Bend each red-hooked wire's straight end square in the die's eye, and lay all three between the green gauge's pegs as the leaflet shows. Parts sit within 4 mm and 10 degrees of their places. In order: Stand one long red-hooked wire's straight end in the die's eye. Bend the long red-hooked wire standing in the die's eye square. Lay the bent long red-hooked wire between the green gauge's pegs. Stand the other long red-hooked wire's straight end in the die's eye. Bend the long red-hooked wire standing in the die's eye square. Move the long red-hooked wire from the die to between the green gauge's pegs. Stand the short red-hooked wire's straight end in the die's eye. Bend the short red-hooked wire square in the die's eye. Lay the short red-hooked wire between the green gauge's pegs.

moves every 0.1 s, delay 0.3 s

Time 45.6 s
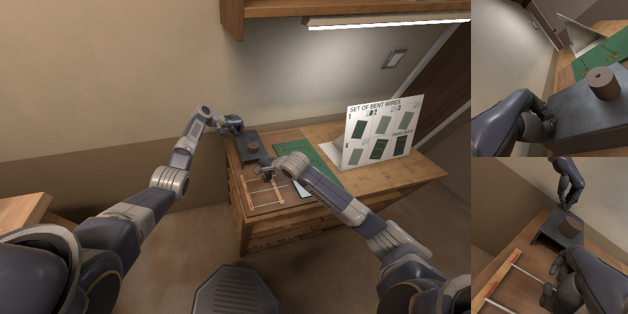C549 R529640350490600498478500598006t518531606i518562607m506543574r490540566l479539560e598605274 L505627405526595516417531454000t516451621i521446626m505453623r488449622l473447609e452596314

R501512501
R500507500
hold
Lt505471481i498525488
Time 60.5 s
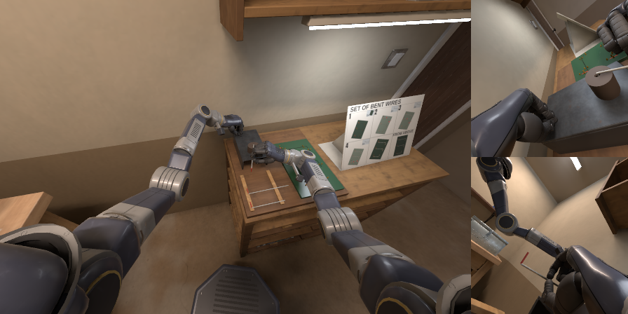C549 R516622359409542505458409498000t517537607i519552608m507543574r490540566l478539559e571610287 L504627404526595516417530454000t515451621i522446627m504450624r488449622l473447609e452597313

R500500500t501502497i501494497m500500498r500501498l501500499
R500497500497500501500t501504497i502492496m500500497r500500497l501500497
R500493500494500501500t501505497m500500497r500500497
R500488500m500500497r500500497l501500497
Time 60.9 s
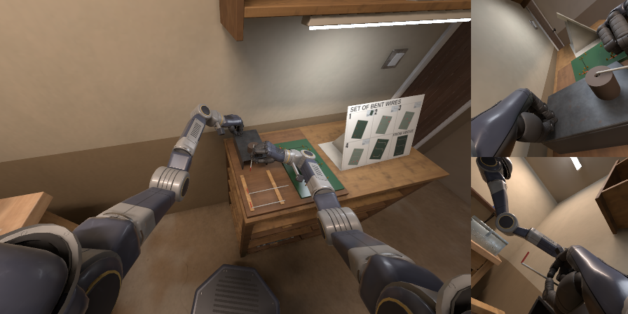C549 R516622359409542505458409498000t517540607i519553608m507544574r490540566l478539559e571610287 L504627404526595516417530454000t515451621i522446627m504450624r488449622l473447609e452597313

R500486500498500500500t501506497m500500497r500500497
R500485501m500500497r500500497l500501498e505499499
R500484501m500500497r500500497l500500498
R500481501
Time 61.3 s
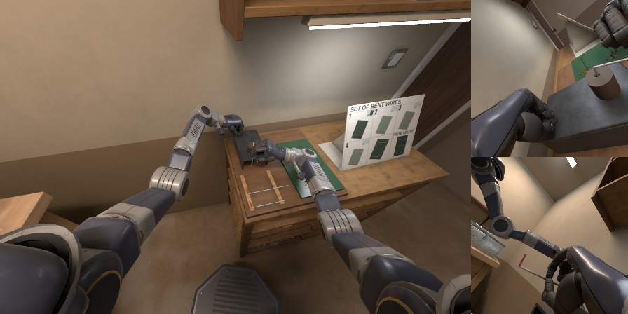C549 R516618359409541503459409503000t518538606i521552608m507544570r490540562l479539556e572611286 L504627404526595516417530454000t515451621i522446627m504450624r488449622l473447609e452597313

R502481502499501499500m500500497r500501497l500501498
R513484508494505493500
R524487515489509486500
R530491519487511483500m500501498r499501499l500501499
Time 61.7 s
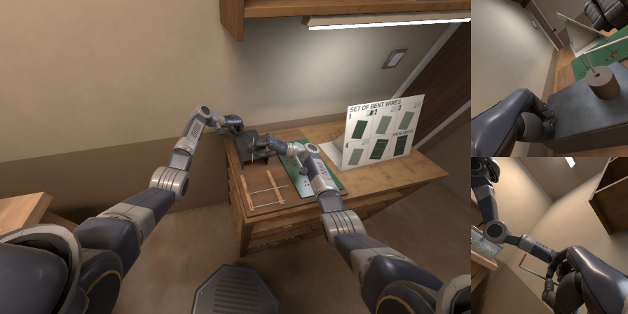C549 R516610359409542503458409504000t518538606i521552608m507544566r491540559l479540553e573611285 L504627404526595516417530454000t515451621i522446627m504450624r488449622l473447609e452597313

R531494520486512482500
R531495520486512481500e525480506
R531495521486512481500r500502499e525476508
R531498521487513482500e520475509
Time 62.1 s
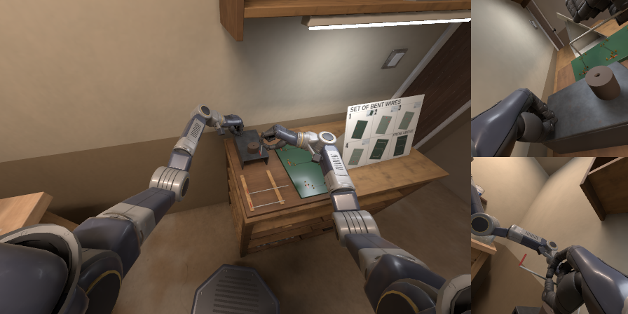C549 R527606366421561506442422525000t518538606i521552608m507544564r490541557l478541552e580609285 L504627404526595516417530454000t515451621i522446627m504450624r488449622l473447609e452597313

R530502521487514482500
R530507521487516483500
R530513521487517484500
R530520521488518485500
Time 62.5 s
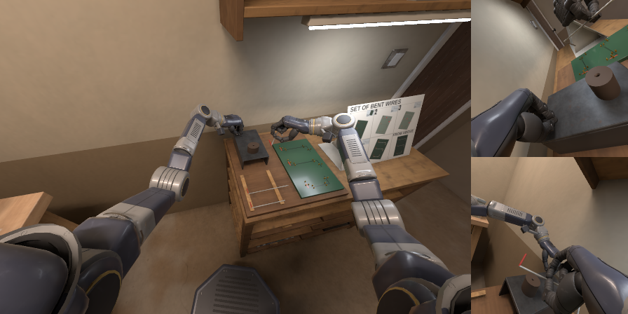C549 R541605374442581504431448551000t518538606i521552608m507545563r490543556l478542551e590599288 L504627404526595516417530454000t515451621i522446627m504450624r488449622l473447609e452597313

R530525520489520486500
R529529520490521487500
R528531520491521488500
R526533518492520489500
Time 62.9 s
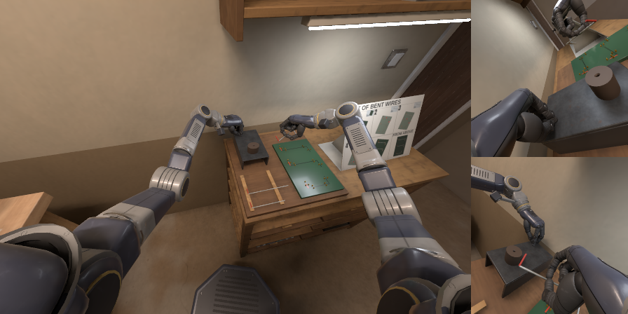C549 R554611382461592500437473573000t518538606i521552608m507545563r490543556l478542551e594590291 L504627404526595516417530454000t515451621i522446627m504450624r488449622l473447609e452597313

R524532517493518489500e495491509
R520530514494515491500
R515527511495512493500
R508517506497507496500
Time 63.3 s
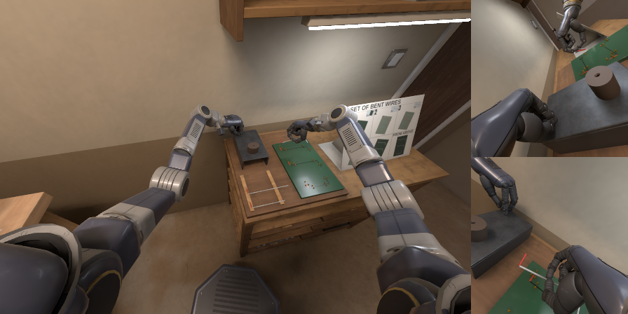C549 R569627391479598495464497593000t518538606i521552608m507545563r490543556l478542551e594587294 L504627404526595516417530454000t515451621i522446627m504450624r488449622l473447609e452597313

Rt502506496
hold
hold
hold
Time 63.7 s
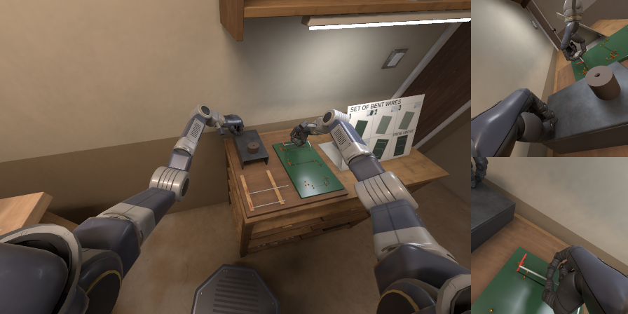C549 R575636395486599491479506597000t518538606i521552608m507545563r490543556l478542551e591584297 L504627404526595516417530454000t515451621i522446627m504450624r488449622l473447609e452597313

hold
R499501501
R498501501
hold
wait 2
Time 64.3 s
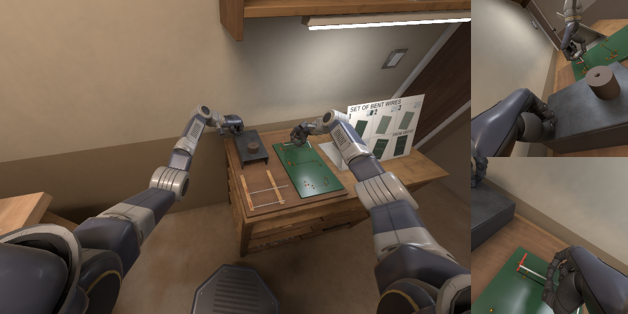C549 R575636395486599491478506597000t518538606i521552608m507545563r490543556l478542551e590584297 L504627404526595516417530454000t515451621i522446627m504450624r488449622l473447609e452597313

R500506500501502497500
R501512500501505494500
R501512500501505494500
R500510500
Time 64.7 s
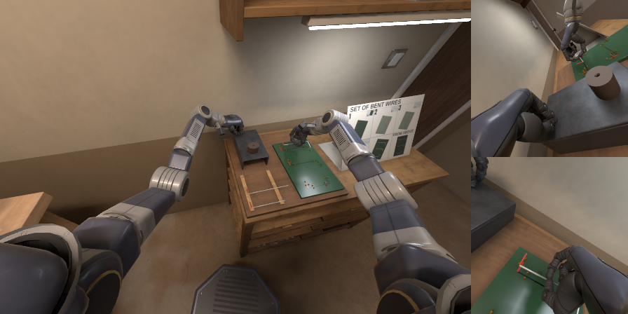C549 R575636395486599491478506597000t518538606i521552608m507545563r490543556l478542551e590584297 L504627404526595516417530454000t515451621i522446627m504450624r488449622l473447609e452597313

R500509500500501499500
R500509500
R499509500
R499508500
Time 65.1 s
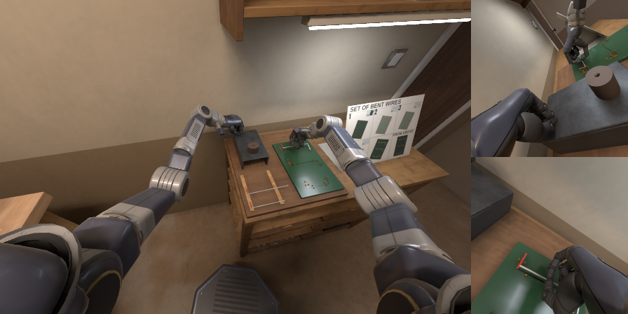C549 R575641395493600493484506599000t518538606i521552608m507545563r490543556l478542551e591587296 L504627404526595516417530454000t515451621i522446627m504450624r488449622l473447609e452597313

hold
R500502500
hold
hold
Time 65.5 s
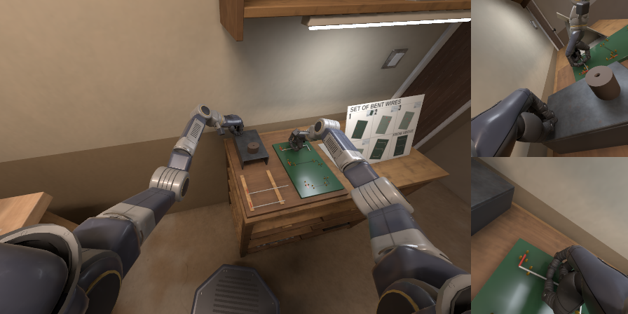C549 R575644395493600493485506599000t518538606i521552608m507545563r490543556l478542551e590588296 L504627404526595516417530454000t515451621i522446627m504450624r488449622l473447609e452597313

hold
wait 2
R501500501
hold
hold
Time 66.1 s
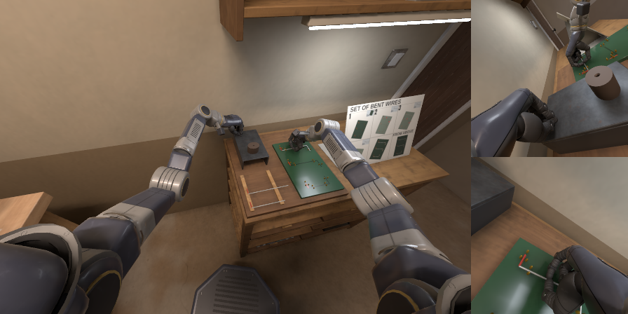C549 R575644395493600493485506599000t518538606i521552608m507545563r490543556l478542551e590588296 L504627404526595516417530454000t515451621i522446627m504450624r488449622l473447609e452597313

hold
Rt501503499i499497498
Rt501500500i500499500
Rt500498500i500502500
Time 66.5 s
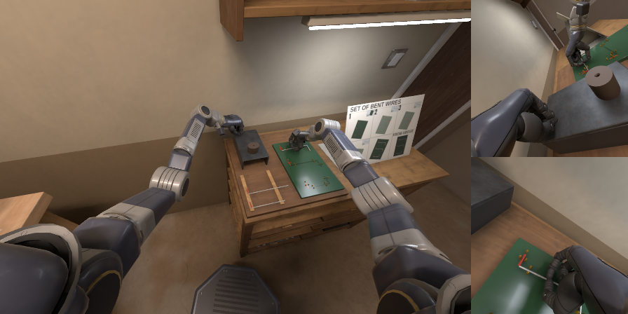C549 R575644395493600493485506599000t518538606i521552608m507545563r490543556l478542551e590588296 L504627404526595516417530454000t515451621i522446627m504450624r488449622l473447609e452597313

Rt500497500i501503500
Rt500496500i501506500m500500501
Rt500494500i499510500m500499505r500499502l500498504
Rm500500506r500498506l500499503
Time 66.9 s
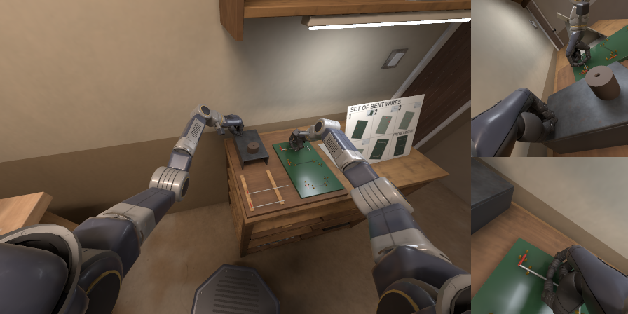C549 R575644395493600493485506599000t518538606i521552608m507545563r490543556l478542551e590588296 L504627404526595516417530454000t515451621i522446627m504450624r488449622l473447609e452597313

Rt499498500i497505500m500500506r500499504l501498506
Rm500500506r500499506l501499504
Rm500499505r500499505l501499504
R500496500r500498503l500500502
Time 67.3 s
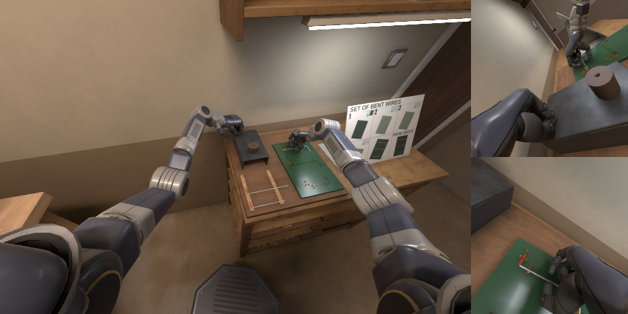C549 R575644395493600493485506599007t518531606i520562608m507544568r490541560l478540554e590588296 L504627404526595516417530454000t515451621i522446627m504450624r488449622l473447609e452597313

R499488500r500500502
R498479497r500500501l500500501
R494471492e514493494
R487474482500499500500
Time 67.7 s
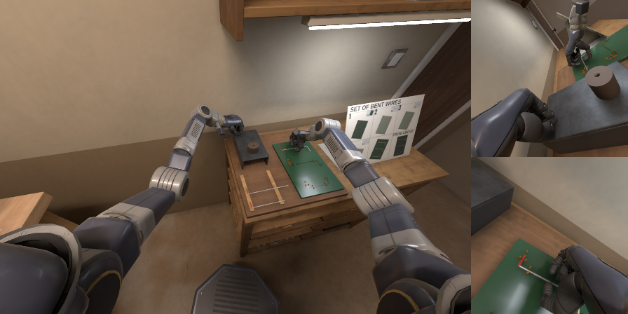C549 R575643395493600493485506599006t517532606i518563608m507543574r490540565l479539559e590588296 L504627404526595516417530454000t515451621i522446627m504450624r488449622l473447609e452597313

R477486468501499500500
R471497459501499501500
R469500457500498501500e512520473
R469501457500498501500e509517475
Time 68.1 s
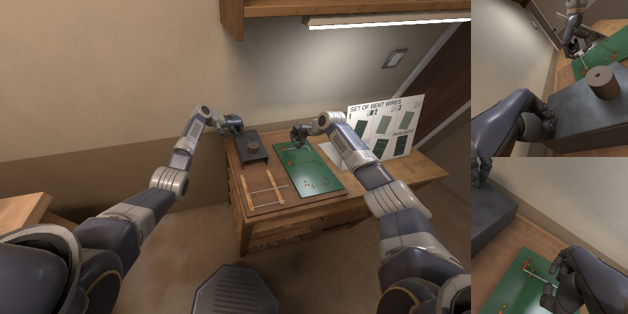C549 R571632389493600494484505599006t517532606i518563608m507543574r490540566l479539560e596587292 L504627404526595516417530454000t515451621i522446627m504450624r488449622l473447609e452597313

R468501456500498501500e505518476
R468501456500498501500e502518477
R469501457500499501500e500517479
R469501457500499501500e498517481
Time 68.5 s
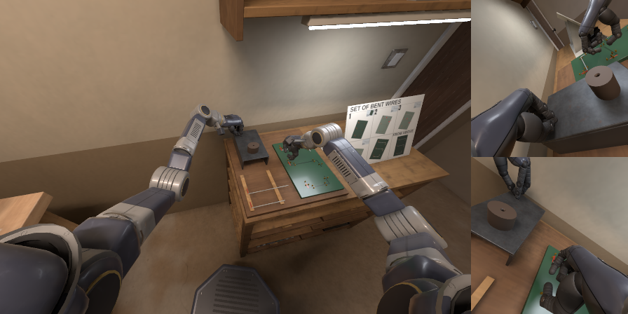C549 R558631369492600496482502598006t517532606i518563608m507543574r490540566l479539560e602596280 L504627404526595516417530454000t515451621i522446627m504450624r488449622l473447609e452597313

R468501457500498501500e496517482
R469502458500498501500e494516483
R472506460500498501500e492516482
R479514470e491515482
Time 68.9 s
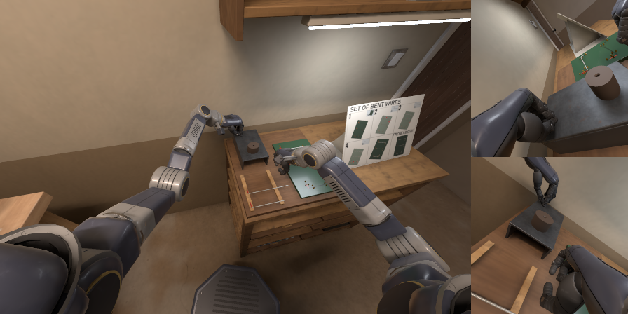C549 R544631350491600498480500598006t517532606i518563608m507543574r490540566l479539560e602604270 L504627404526595516417530454000t515451621i522446627m504450624r488449622l473447609e452596313

R489524485e492513483
R496524496
R499512500
hold
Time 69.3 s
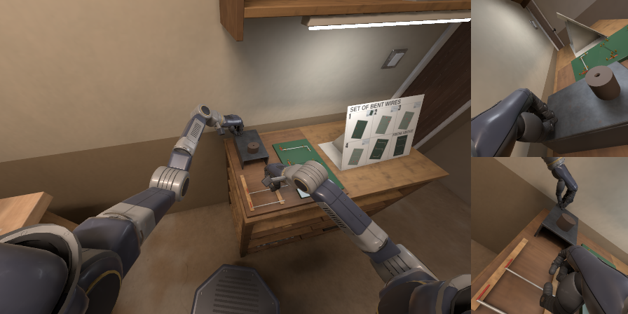C549 R533635335490600498478499598006t517532606i518563608m507543574r490540566l479539560e599611262 L504627404526595516417530454000t515451621i522446627m504450624r488449622l473447609e452597313

hold
R499506500
R499512501
R499514501
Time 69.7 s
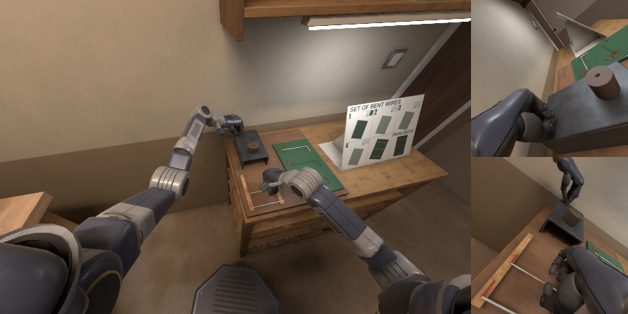C549 R533640335490599498478500598006t517532606i518563608m507543574r490540566l479539560e597613258 L504627404526595516417530454000t515451621i522446627m504450624r488449622l473447609e452596313

R500512501
R500507500
hold
R500501500
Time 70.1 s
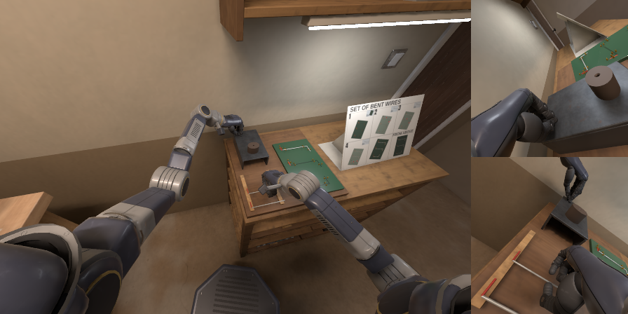C549 R532645335490599498478500598006t517532606i518563608m507543574r490540566l479539560e596615257 L504627404526595516417530454000t515451621i522446627m504450624r488449622l473447609e452596313

hold
Rt500504500i500495500
Rt500505500
Ri500495500
Ri501494500
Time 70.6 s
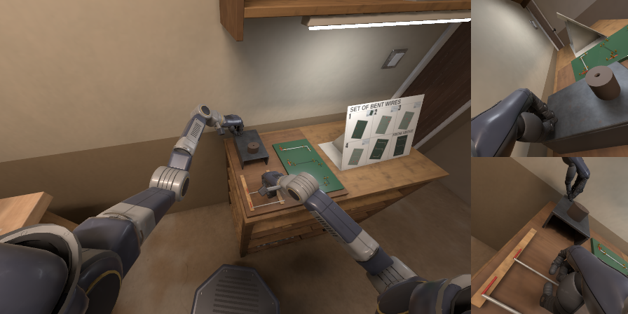C549 R532646335490599498478500598006t517532606i518563608m507543574r490540566l479539560e596615255 L504627404526595516417530454000t515451621i522446627m504450624r488449622l473447609e452596313

hold
Rt500501500i501494499
Rt500502500
Rt500502500
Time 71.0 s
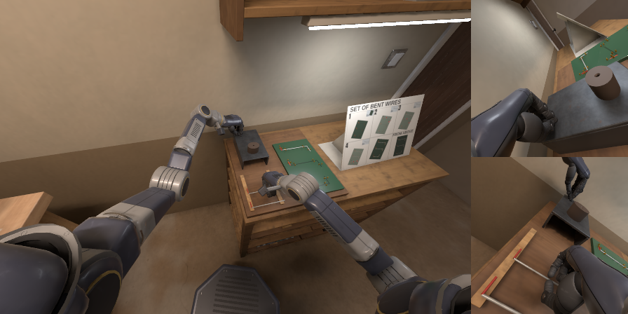C549 R532646335490599498478500598000t517537606i519556608m507543574r490540566l479539560e596615255 L504627404526595516417530454000t515451621i522446627m504450624r488449622l473447609e452596313

Rt500499499
Rt501501498i501497498m500500499r500500499l500500499
Rt501502498m500500497r500500497l501500497
Rt500504498i500496498
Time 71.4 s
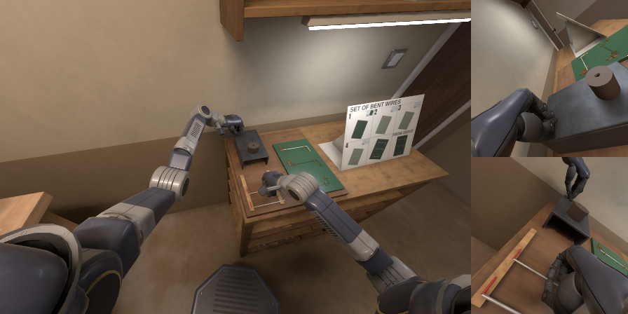C549 R532646335490599498478500598000t517538607i519552608m507543574r490540566l479539560e596615256 L504627404526595516417530454000t515451621i522446627m504450624r488449622l473447609e452596313

Rt500503499m500500497r500500497l501500497
Rt500504499m500500497r500500497l500500498
R500499501i501495498m500500497l500500498
R500494501t501505498i501495497m500500497r500500497l500501498
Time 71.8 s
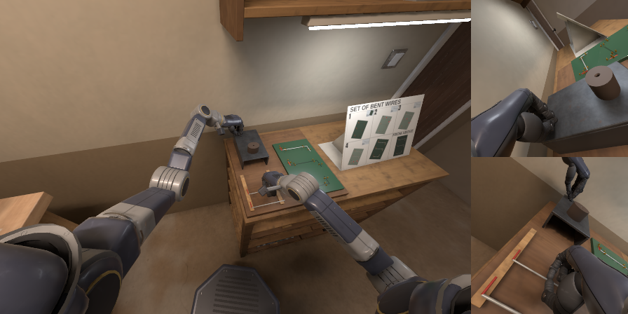C549 R532646335490599498478500598000t518538605i519551607m507543571r490540563l479539557e596615256 L504627404526595516417530454000t515451621i522446627m504450624r488449622l473447609e452596313

R500487501t501506498i501494497m500500497l501501498
R500476503500501503500
R499468505500502508500m500500497r500501498l500501498e505493509
R499464509500505515500e504496504
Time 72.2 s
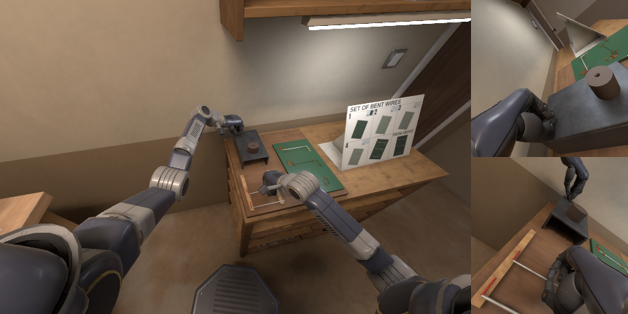C549 R532644335490599498478500598000t518538606i519551608m507543568r490540560l479539555e596615256 L504627404526595516417530454000t515451621i522446627m504450624r488449622l473447609e452596313

R499464513500508521500e499501499
R499465515500509524500i501494496m500501499r499501499l500501499e497504496
R499466516500509525500
R499466516500509525500
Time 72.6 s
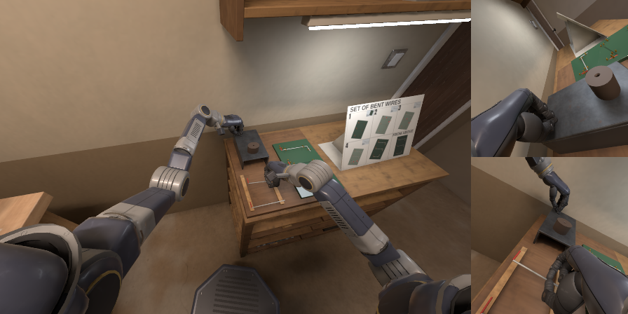C549 R531629338474596499484497599000t518538606i519551608m507543564r490541558l479541552e597613259 L504627404526595516417530454000t515451621i522446627m504450624r488449622l473447609e452596313

R497466515499509525500m500501499r500501499
R497468516499508525500
R497471518500506525500
R495475521499503526500e494503504
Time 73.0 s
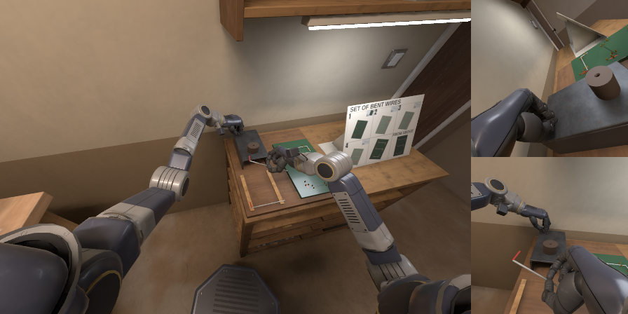C549 R529613345440580505500494600000t518538606i519551608m507544563r490542557l478542551e595615258 L504627404526595516417530454000t515451621i522446627m504450624r488449622l473447609e452596313

R494480524499500526500e494501508
R493485527499497526500e492501512
R492489529499495525500
R492493530499493525500
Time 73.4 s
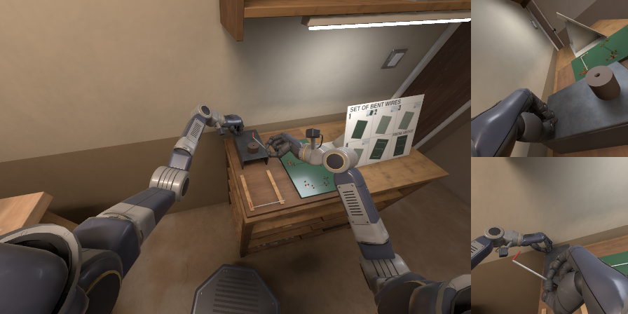C549 R527599353415551509509497600000t518538606i519551608m507545562r490542556l478542551e592617260 L504627404526595516417530454000t515451621i522446627m504450624r488449622l473447609e452596313

R491496531500491524500
R491498530500491523500
R491500528500492522500
R492504525500493519500
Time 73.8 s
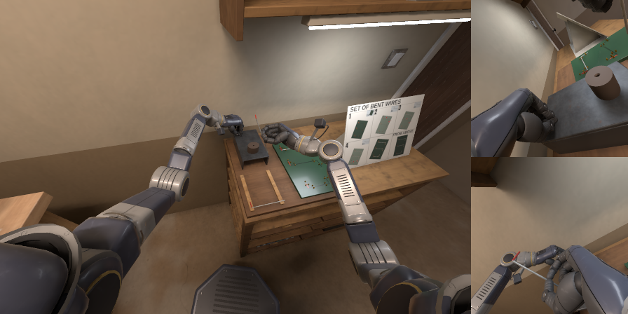C549 R523594364402520501501501600000t518538606i519551608m507545562r490542556l478542551e588616267 L504627404526595516417530454000t515451621i522446627m504450624r488449622l473447609e452597313

R493508521500494516500
R496506512500497510500
R499502504
hold
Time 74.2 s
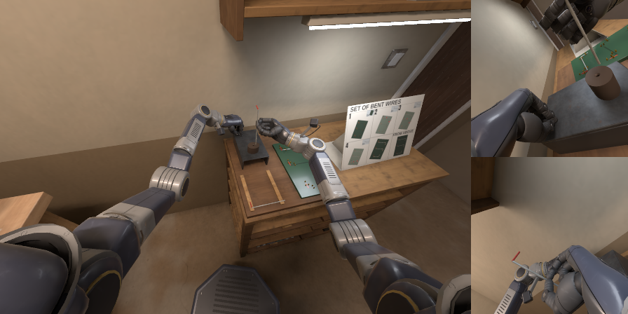C549 R519593377402485486486498599000t518538606i519551608m507545562r490542556l478542551e579613280 L504627404526595516417530454000t515451621i522446627m504450624r488449622l473447609e452597313

hold
R502504501498500498500
R503506502496500496500
hold
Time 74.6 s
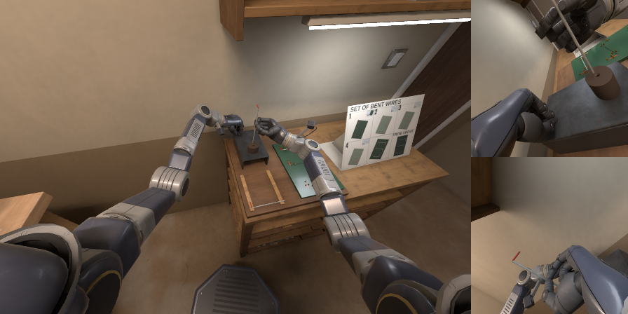C549 R518593378403479485485497599000t518538606i519551608m507545562r490542556l478542551e575612283 L504627404526595516417530454000t515451621i522446627m504450624r488449622l473447609e452597313

hold
R500501500500500499500
hold
hold
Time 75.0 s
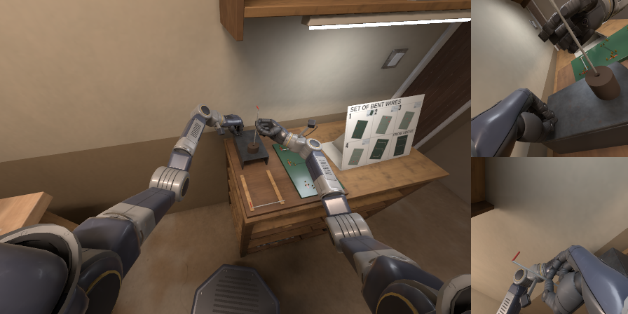C549 R519595379403482485485501599000t518538606i519551608m507545562r490542556l478542551e577612283 L504627404526595516417530454000t515451621i522446627m504450624r488449622l473447609e452597313

R499500501
R498500502
R498501501
R499502501
R500505501
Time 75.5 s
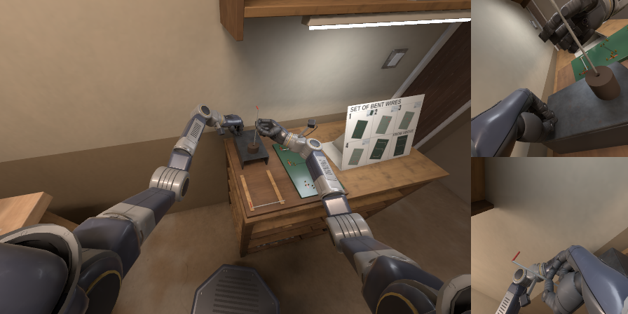C549 R519595379403483485485501599000t518538606i519551608m507545562r490542556l478542551e577612283 L504627404526595516417530454000t515451621i522446627m504450624r488449622l473447609e452597313

R500508500
R500513500
R500515500
R500516500
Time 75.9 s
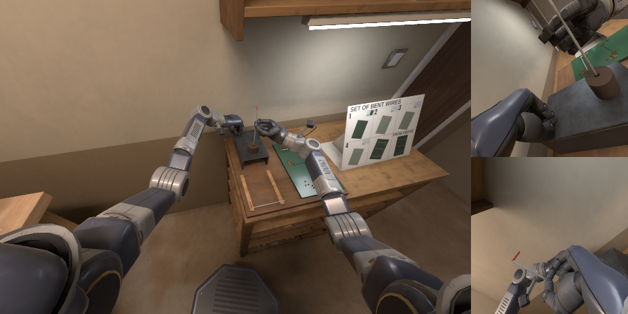C549 R519595379403483485485501599000t518538606i519551608m507545562r490542556l478542551e576612283 L504627404526595516417530454000t515451621i522446627m504450624r488449622l473447609e452597313

R500516501
R500510501
hold
hold
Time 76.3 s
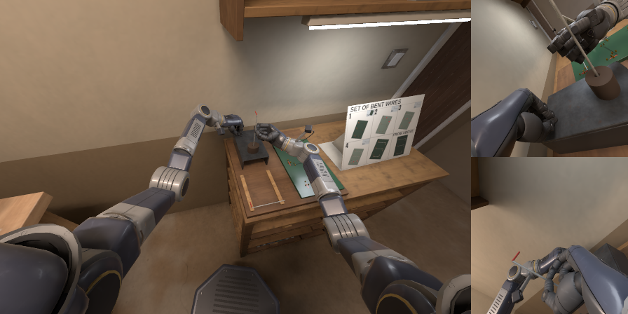C549 R519602379403483485485501599000t518538606i519551608m507545562r490542556l478542551e575612283 L504627404526595516417530454000t515451621i522446627m504450624r488449622l473447609e452597313

Rt500504498i501495497
Rt500501499i500498499
Rt500499500i500501500
Rt500498500i500502500
Rt500496500i499504500
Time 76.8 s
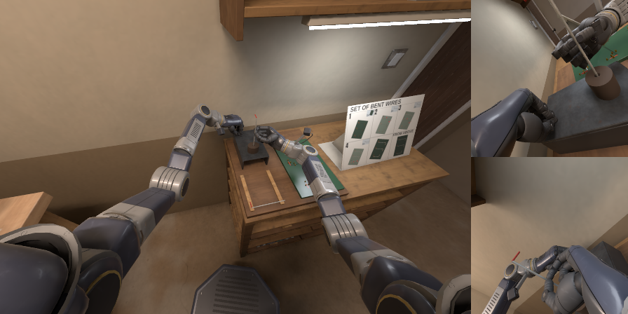C549 R519604379403483485485501599000t518538606i519551608m507545562r490542556l478542551e574613283 L504627404526595516417530454000t515451621i522446627m504450624r488449622l473447609e452597313

Rt500493500i499510500m500499503r500499502l500499501
Rt500494501i499510500m500499506r500497503l500498504
Rt500498500r500499506l500499503
Rm499500506r500499504l501499505
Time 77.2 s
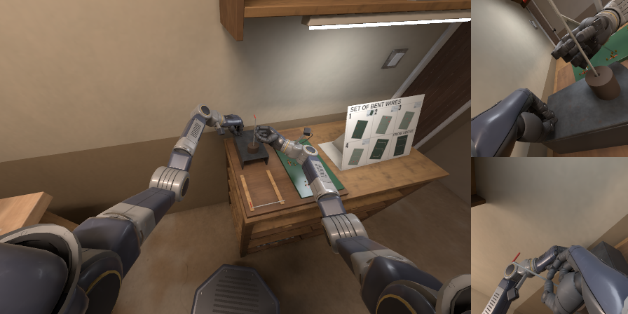C549 R519604379403483485485501599000t517536606i519553608m507545562r490542556l478542551e574613283 L504627404526595516417530454000t515451621i522446627m504450624r488449622l473447609e452597313

Ri500501499m499500506r500500503
R502500501r500500502l501499504
R509496506502500499500m500500502r500500502l500500502
R515490514504501496500m500500501r500500502l500500502e508484515
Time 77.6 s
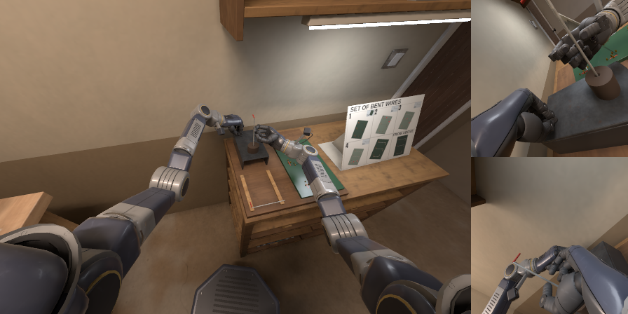C549 R519604379403483485485501599007t517531607i518562608m507544568r490540561l478540555e574613283 L504627404526595516417530454000t515451621i522446627m504450624r488449622l473447609e452597313

R506484526507501493500r500500502e504474526
R493480534509502492500m500500501r500500502e494468534
R480477530509502491500
R473478519509503491500
